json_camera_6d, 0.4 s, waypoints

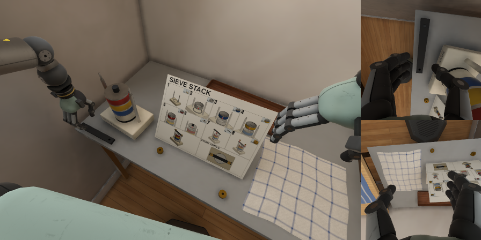R 263 43 339, 0 60 80, -88 -37 28, 112, tips 0 -65 145, 23 64 147, 0 64 147, -23 64 147. L -402 -4 720, 1 61 79, 45 -71 55, 46, tips 0 33 145, 23 -31 146, 0 -31 146, -23 -31 147. Base. Camera 690, 0 -61 -80
{"right": {"position": [0.263, 0.043, 0.339], "rotation": [-0.466, 0.710, -0.528, -0.885, -0.372, 0.280], "gripper": 0.112, "thumb": [0.000, -0.065, 0.145], "index": [0.023, 0.064, 0.147], "middle": [0.000, 0.064, 0.147], "ring": [-0.023, 0.064, 0.147]}, "left": {"position": [-0.402, -0.004, 0.720], "rotation": [-0.892, -0.353, 0.281, 0.452, -0.706, 0.546], "gripper": 0.046, "thumb": [0.000, 0.033, 0.145], "index": [0.023, -0.031, 0.146], "middle": [0.000, -0.031, 0.146], "ring": [-0.023, -0.031, 0.147]}, "base": [0.000, 0.000, 0.000]}

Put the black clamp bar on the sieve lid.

{"right": {"position": [0.263, 0.043, 0.339], "rotation": [-0.466, 0.710, -0.529, -0.885, -0.373, 0.279], "gripper": 0.112, "thumb": [0.000, -0.066, 0.145], "index": [0.023, 0.064, 0.147], "middle": [0.000, 0.064, 0.147], "ring": [-0.023, 0.064, 0.147]}, "left": {"position": [-0.403, 0.040, 0.777], "rotation": [-0.890, -0.359, 0.280, 0.455, -0.707, 0.541], "gripper": 0.046, "thumb": [0.000, 0.032, 0.145], "index": [0.023, -0.030, 0.146], "middle": [0.000, -0.030, 0.146], "ring": [-0.023, -0.030, 0.147]}, "base": [0.000, 0.000, 0.000]}
